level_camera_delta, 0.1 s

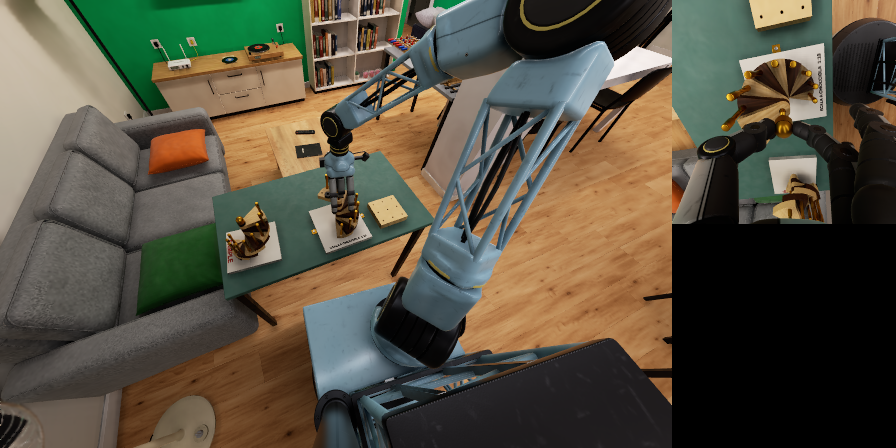R 10 634 589, 0 100 1, 15 1 -99, 19, tips 0 -23 175, 30 94 176, 0 20 177, -30 95 176. Base. Camera 1638, 0 83 56, 100 0 0

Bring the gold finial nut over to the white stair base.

R489502474499506500485t500524490i500500500m500465482r500500500 B500500500
